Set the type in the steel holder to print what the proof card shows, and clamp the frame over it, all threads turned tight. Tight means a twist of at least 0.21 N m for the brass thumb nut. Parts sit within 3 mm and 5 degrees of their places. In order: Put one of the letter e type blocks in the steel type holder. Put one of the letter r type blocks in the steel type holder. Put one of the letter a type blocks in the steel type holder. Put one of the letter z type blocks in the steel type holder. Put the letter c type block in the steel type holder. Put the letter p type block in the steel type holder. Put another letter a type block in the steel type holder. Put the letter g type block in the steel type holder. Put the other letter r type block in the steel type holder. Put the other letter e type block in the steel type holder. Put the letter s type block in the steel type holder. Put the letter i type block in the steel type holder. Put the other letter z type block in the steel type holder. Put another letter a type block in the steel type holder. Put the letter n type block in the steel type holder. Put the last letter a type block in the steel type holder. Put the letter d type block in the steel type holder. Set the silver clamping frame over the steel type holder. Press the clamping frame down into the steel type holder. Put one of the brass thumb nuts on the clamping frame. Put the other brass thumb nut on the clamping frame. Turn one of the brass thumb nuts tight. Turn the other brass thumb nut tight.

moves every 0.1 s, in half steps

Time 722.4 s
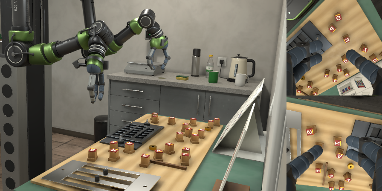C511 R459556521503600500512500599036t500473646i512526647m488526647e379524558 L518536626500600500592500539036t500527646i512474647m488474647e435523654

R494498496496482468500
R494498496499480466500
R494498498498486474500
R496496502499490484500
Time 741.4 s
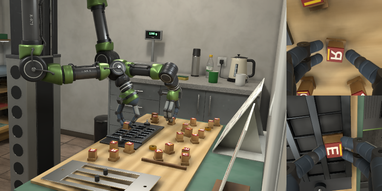C511 R486596580497600503409496540019t500482645i512517646m488517647e392536551 L539597618498600497556504583034t500526646i512475647m488475647e454534645

R498474502
R498478502
R498486500
hold
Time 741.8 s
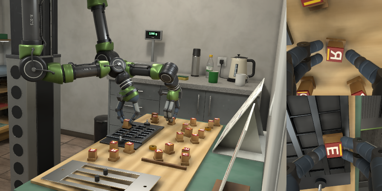C511 R486592580497600503409496540019t500482645i512517646m488517647e392536551 L539597618498600497556504583034t500526646i512475647m488475647e454534645

hold
hold
R498502500
R498504500
R498510500
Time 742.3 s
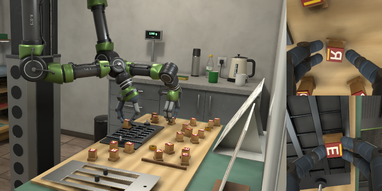C511 R486593580497600503409496540019t500482645i512517646m488517647e392536551 L539597618498600497556504583034t500526646i512475647m488475647e454534645

R498512500
R498512500
R498512500
R498512500
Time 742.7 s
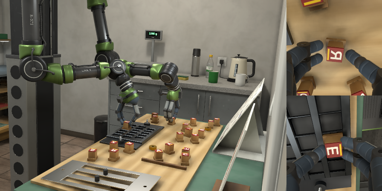C511 R486595580497600503409496540019t500482645i512517646m488517647e392536551 L539597618498600497556504583034t500526646i512475647m488475647e454534645

R498512500
hold
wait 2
R498498500
R498492500
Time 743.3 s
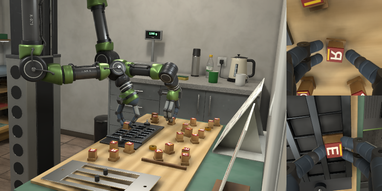C511 R486596579497600503409496540019t500482645i512517646m488517647e392536551 L539597618498600497556504583034t500526646i512475647m488475647e454534645

R498482500
R498476502
R498478502
hold
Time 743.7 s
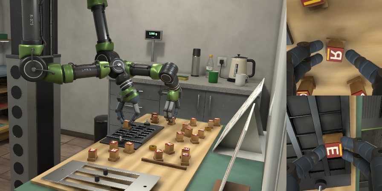C511 R486593580497600503409496540019t500481645i512517646m488517647e392536551 L539597618498600497556504583034t500526646i512475647m488475647e454534645

hold
hold
hold
R498502500
R498504500500500498500
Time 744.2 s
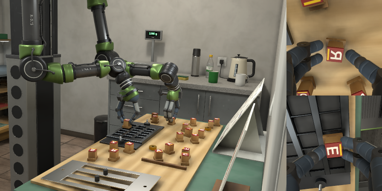C511 R486592580497600503409496540019t500481645i512517646m488517647e392536551 L539597618498600497556504583034t500526646i512475647m488475647e454534645

R498508500
R498512500
R498514500
R498514500
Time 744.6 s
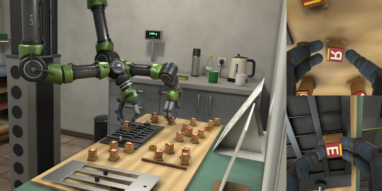C511 R486594580498600503409497540019t500481645i512517646m488517647e391536551 L539597618498600497556504583034t500526646i512475647m488475647e454534645

R498512500
R498512500
hold
hold
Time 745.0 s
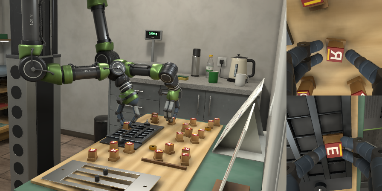C511 R486596579498600503409497540019t500482645i512517646m488517646e391536551 L539597618498600497556504583034t500526646i512475647m488475647e454534645

hold
Rt500509497i500493498m500491497 Lt500495500i500505500m500505500
R498500500t500503499i500497499m500497499 Li500506500m500506500
R498492500t500499500i500501500m500501500 Lt500495500i500506500m500506500
R498480500t500498500i500502500m500502500 Lt500495500i500506500m500506500
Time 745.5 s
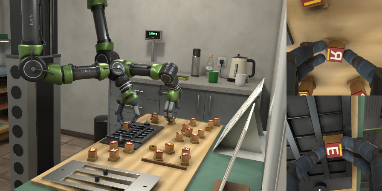C511 R486596579498600503409497540020t500481645i512518646m488518647e391536551 L539597618498600497556504583026t500522646i512479647m488479647e454534645

R500464498500502500500t500497500i500503500m500503500 Lt500495500i500506500m500506500
R505452492500508500500t500496500i500504500m500504500 L498494502t500499500i500501500m500501500
R520456473502528498500t500488500i500512500m500512500 L498486502t500495498i500504498m500504498
R538468449504552496500i500511500m500511500 L498474500t500489496i500508497m500508497
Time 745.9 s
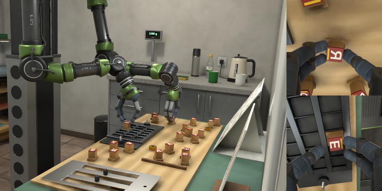C511 R487590578498600503410497544032t500474645i512524647m488524647e392536552 L539596618498600497556504583021t500520646i512482647m488482647e454534645

R560478420506582494500 L498454500t500486494i500511496m500511496
R576482398507604492500i500504500 L496438498500502500500i500510496
R587484384507620490500 L487434493500508500500i500511496m500511496
R592488377505626490500 L471442484500520500500t500488496
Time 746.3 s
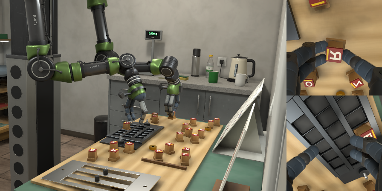C511 R497587564504600507443496582048t500467645i512532647m488532647e401536554 L539588617498600497557504582019t500518645i512483647m488482647e453534645

R594492375503628488500 L437456463500548500500
R594496375499630488500 L402466440500574500500
R592502375497630488500 L374476422500598500500
R592506377495628488500 L356484411500612500500
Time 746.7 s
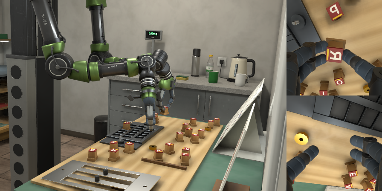C511 R513586545514599503509496599048t500467645i512532647m488532647e420532554 L526582610497600498580503559019t500519645i512483647m488483647e443536650

R587510380493622489500 L347494406500618500500
R581510392493610491500 L345502406500620500500
R560508418492584493500 L350510410500616500500
R540504447494556496500 L364514417498606502500
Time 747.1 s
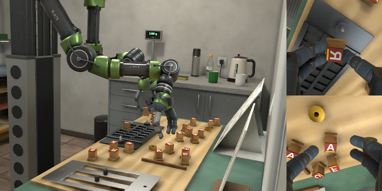C511 R526588527516598490565497576048t500467645i512532647m488532647e442523550 L503582595497600501600503499019t500519645i512483647m488483647e431536661

R518502471496530496500 L396514438498580502500
R507498488498514498500 L429510458498552502500
R500498496 L462506479498528502500
hold
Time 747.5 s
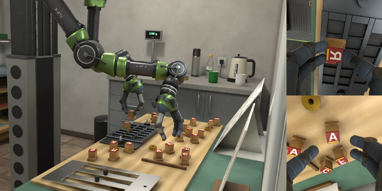C511 R528588523516598486575497566048t500467645i512532647m488532647e448519549 L489584587497600502593503464019t500519645i512483647m488483647e429535666

hold
hold
hold
hold
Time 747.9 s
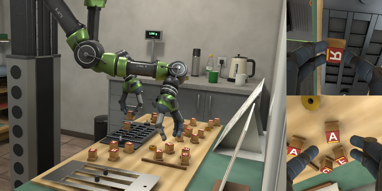C511 R529589523516598486575497566048t500467645i512532647m488532647e448519549 L488584587496600501592504462019t500519645i512483647m488483647e429535666

R496516502t500504500i500496500m500495500 L498516500500500502500
R496532502502502498500t500505500i500495500 L500532500500500504500
R496544502i500495500m500495500 L500544500
R496544500t500505500i500495500m500495500 L500546500
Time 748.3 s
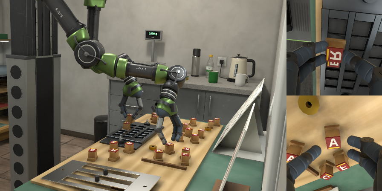C511 R528593523516598487575496566039t500471645i512527647m488527647e448519548 L489589587495600501592505462019t500519645i512483647m488483647e429535666

R498534500t500505500i500495500m500495500 L498540500
R498524502t500505500i500495500m500495500 L498532500
R498512502t500504500i500495500m500495500 L498524500
Rt500504500i500495500m500495500 L498518500
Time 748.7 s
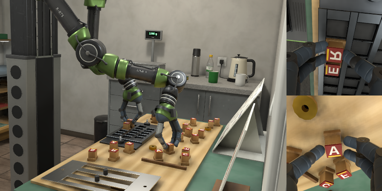C511 R528597523517598487575496566027t500477645i512521647m488521647e449518548 L489594586494600501592506462019t500519645i512483647m488483647e429535666

Rt500504500i500495500m500495500 L498512500
Rt500504500i500495500m500495500
Rt500504500i500495500m500494500 L498502502
Rt500502499i500498499m500498499
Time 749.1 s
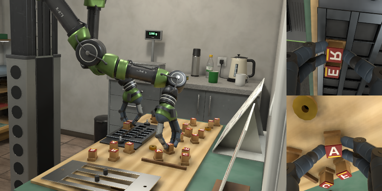C511 R528598523517598487575496566021t500480646i512518647m488518647e450518548 L489595586495600501592505462019t500519645i512483647m488483647e429535666

Rt500507498i500495498m500495498
Rt500512495i500492496m500491496
R498498500t500513495i500491497m500490496 Lt500491497i500508497m500508497
R498488500i500490497m500489496 L498500502t500497499i500503499m500503499
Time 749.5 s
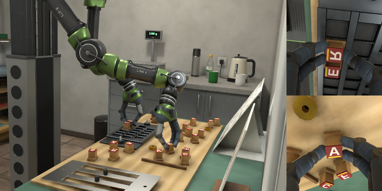C511 R528598523517598487575496566019t500481645i512517646m488517647e450518548 L489595586495600501592505462019t500519645i512483647m488483647e429535666

R498476500 L498498502t500501500i500499500m500499500
R498454500 L498488502t500502500i500498500m500498500
R498436502 L498478502t500503500i500497500m500497500
R496430506498506494500 L502462502500496500500t500504500i500496500m500496500
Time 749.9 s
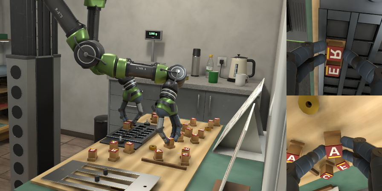C511 R528592523517598487575496566019t500481645i512517646m488517647e448519548 L489594587495600501592506462024t500521645i512480647m488480647e429535666

R491438515497516484500 L510452505500490500500t500512500i500488500m500488500
R486454531499538464500 L537456515500470500500i500488500m500488500
R480464549502560444500 L568466527500446500500
R475472564512580429500 L607476544500414500500i500496500m500496500
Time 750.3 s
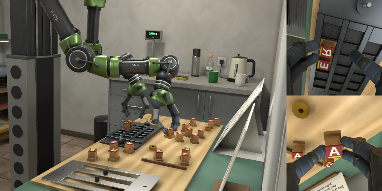C511 R527583528533592481585480548019t500481645i512517646m488517647e439524550 L495587589494600500598506479047t500533645i512468647m488468647e430535664

R470474576524592424500 L638482557500390498500
R467476584541602433500 L657486566502374498500
R469478588556606446500 L667488569502368496500
R471484592571610469500 L671492571504366496500
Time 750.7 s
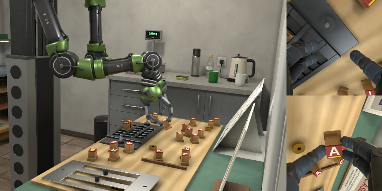C511 R523579541553581475582444492019t500481645i512517646m488517647e423531553 L519585599495600496590506544048t500533645i512468647m488468647e439536652

R471490594577610488500 L673496572504364498500
R472496596577610510500 L673502574504364498500
R475504594574608530500 L671506573504364498500
R477508594567610543500 L663508571506372498500
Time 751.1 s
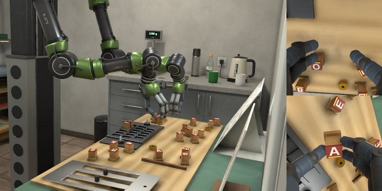C511 R519579556536592482559463428019t500481645i512517646m488517647e422532553 L547586609498600495536505593048t500533645i512468647m488468647e462531639

R479512593558612551500 L648510564504384498500
R477514592548616556500 L611506549504412500500
R477516592536618555500 L569502535502440500500
R475518588524616554500 L533500519502468500500
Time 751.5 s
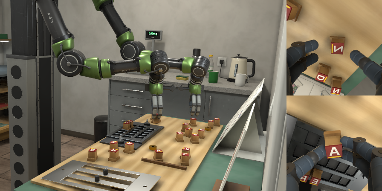C511 R516582571501600495507495400019t500481645i512517646m488517647e429529553 L565588617500600496490504599048t500533645i512468647m488468647e486519634

R476518580514606547500
R481514561507582537500
R489508541502554524500 L498498500
R494504522501530512500
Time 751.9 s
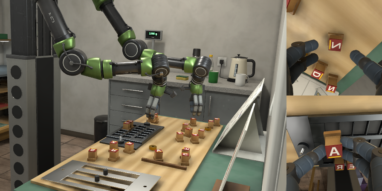C511 R513585580481598503467497406019t500481645i512517646m488517647e431529555 L566588617500600497486503599048t500533645i512468647m488468647e489517633

hold
hold
hold
hold
hold
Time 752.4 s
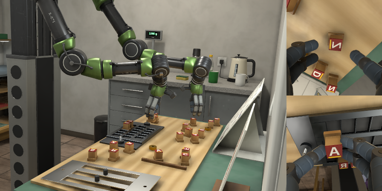C511 R512585581479598505462497408019t500481645i512517646m488517647e431529555 L566588617500600497486503599048t500533645i512468647m488468647e489517633

hold
R498498498
hold
R496498498
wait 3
R498516498498498502500 L496514502500500498500t500496501i500505500m500505500
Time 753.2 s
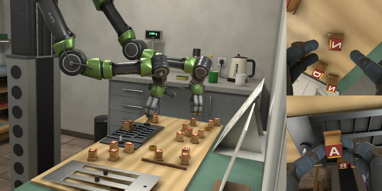C511 R512585581479598505462497408019t500481645i512517646m488517647e430529555 L566588617500600497486503599048t500533645i512468647m488468647e489517633

R500532498 L496530502
R500544498498498504500 L496542502t500495500i500506500m500505500
R500544500 L498542500t500494500i500506500m500505500
R498538500 L498534500t500494500i500506500m500505500
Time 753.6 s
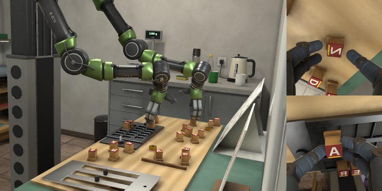C511 R513591581478597503463495407019t500481645i512517646m488517647e432528556 L566594617500600497486503599035t500527646i512475647m488474647e489517633

R498530500 L498524500t500494500i500506500m500505500
R496522500 Lt500494500i500506500m500505500
R498518500 Lt500494500i500506500m500505500
R498512500 Lt500494500i500506500m500505500
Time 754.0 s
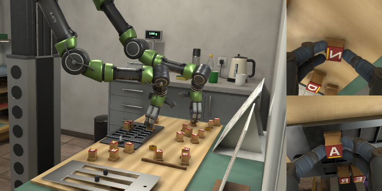C511 R512595581477597503463495407019t500481645i512517646m488517647e433528556 L566597617501600497486503599022t500520646i512481647m488480647e490516633

Lt500499500i500503500m500505500
R498502500 Lt500498499i500502499m500501499
Lt500493497i500506498m500504498
Lt500487495i500509496m500507497
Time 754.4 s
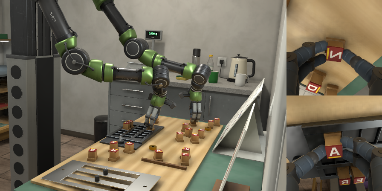C511 R512596581477597503463495407019t500481645i512517646m488517647e433527556 L566597617501600497486503599020t500519645i512482647m488481646e491516633

Lt500485494i500511496m500510497
Rt500508497i500492497m500492497
R498500500t500503499i500497499m500497499 L498488500t500487495i500511496
R498496500t500499500i500501500m500501500 L496474500
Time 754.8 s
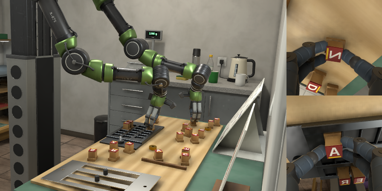C511 R512596581477597503463495407020t500481645i512518646m488518647e433528556 L566597617501600497486503599019t500518645i512482647m488481646e490516633

R498488500t500498500i500502500m500502500 L496452500
R498476500t500497500i500503500m500503500 L496436500500502500500
R498460498t500496500i500504500m500504500 L488432493500512500500
R501450490500504498500t500488500i500512500m500512500 L471440482500526500500
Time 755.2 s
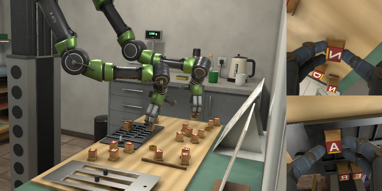C511 R513592581478597503463495407028t500476645i512522647m488522647e433528556 L565587617501600497489503599019t500518645i512482647m488481646e488518634

R509454463498516496500i500511500m500511500 L441454455500558500500
R522466427498530494500 L411468431500592500500
R535476384497548492500t500497501i500504500m500504500 L385478411500620500500
R548480351495564490500 L369482400500636500500
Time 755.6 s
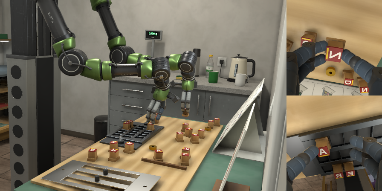C511 R517587569482598506447495415048t500467645i512532647m488532647e431529553 L552582606499600496537504593019t500518645i512482647m488481646e473526634

R555484330493574489500 L362488395500646500500
R560486320491578489500 L360494393500648500500
R562492318489578491500 L360502395500650500500
R562498318487578491500 L362506395500648500500
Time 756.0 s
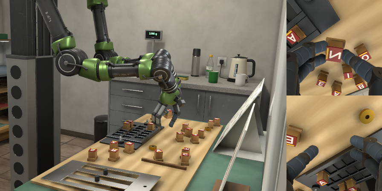C511 R526585541489599508417495445048t500466646i512532647m488532647e432528545 L530582589497600499593504537019t500518645i512482647m488481646e453534640

R562504318485580493500 L367512399498642500500
R562508318485580493500 L381514409498630500500
R559510328484576495500 L407512429498598500500
R554512344486568495500 L439508453498566502500
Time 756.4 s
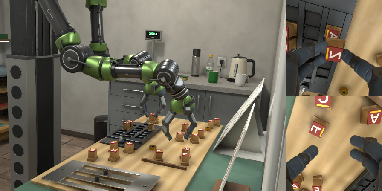C511 R536587513494600504401495485048t500466646i512532647m488532647e439523537 L512583576497600502596503472019t500518645i512482647m488481646e443536647

R541510381488552497500 L468504475498534502500
R526506422490534497500 L485502489498516502500
R513502461494518498500 L494500498
hold
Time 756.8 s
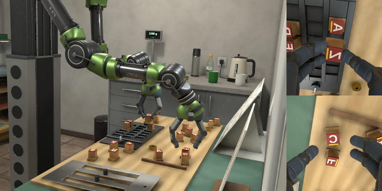C511 R540588500496600501400496504048t500466646i512532647m488532647e445519532 L509584574497600501592504461019t500518645i512482647m488481646e442536648

R500498496
hold
hold
hold
Lt500488496i500512496m500511496
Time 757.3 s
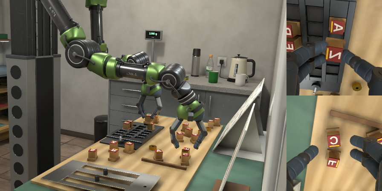C511 R540588499496600500400496505048t500466646i512532647m488532647e445518532 L509584574496600501592504461019t500518645i512482647m488481646e442536648

hold
R500498504
hold
R500498504
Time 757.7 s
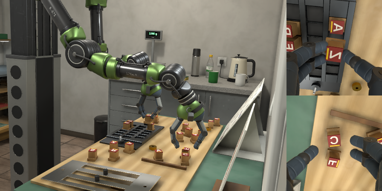C511 R540588499496600500400496504048t500466646i512532647m488532647e445518532 L509584574496600501592504462019t500518645i512483647m488482646e442536648

hold
hold
R496514504t500505500i500496500m500495500 L498516502500494500500
R494530504t500506500i500495500 L500534500502490500500
R494542504t500506500i500495500m500495500 L500546500
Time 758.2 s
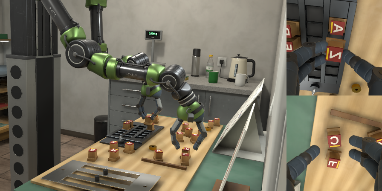C511 R540590500496600500400496504042t500470646i512529647m488529647e445518532 L509586574496600501593504464019t500518645i512483647m488482646e442536648

R496542504t500506500i500495500m500495500 L500546500
R498534502t500506500i500495500m500495500 L498538502
R498524502t500506500i500495500m500495500 L498530502
R498514502t500506500i500495500m500495500 L498524502
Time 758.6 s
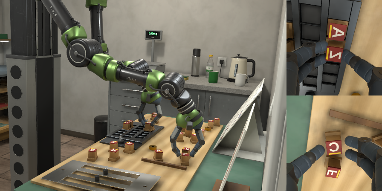C511 R540595500496600500400496504031t500476646i512524647m488524647e447517531 L509592574496600502594504466019t500518645i512483647m488482646e442536647

Rt500506500i500495500m500495500 L498520502
Rt500506500i500495500m500495500
Rt500501500i500495500m500495500
Rt500504498i500498499m500497499
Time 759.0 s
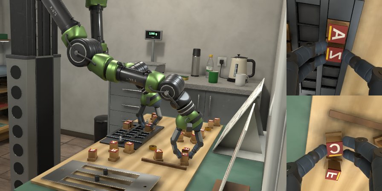C511 R540597500496600500400496504021t500481646i512520647m488520647e447517531 L509595573496600502594504466019t500518645i512483647m488482646e442536647

Rt500509496i500495498m500494498
Rt500514495i500492497m500491497
Rt500514495i500490497m500490497
R498496502m500489496 Lt500491497i500509497m500508498
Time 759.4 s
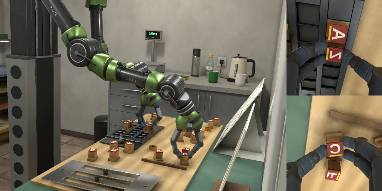C511 R540597500496600500400496504019t500483645i512519647m488519647e447517531 L509595573496600502594504466019t500518645i512483647m488482646e442536647

R498488502 Lt500497499i500503499m500503499
R498474502 L498498502t500501500i500499500m500499500
R498452502 L498490502t500502500i500498500m500498500
R496434504 L498478504t500503500i500497500m500497500
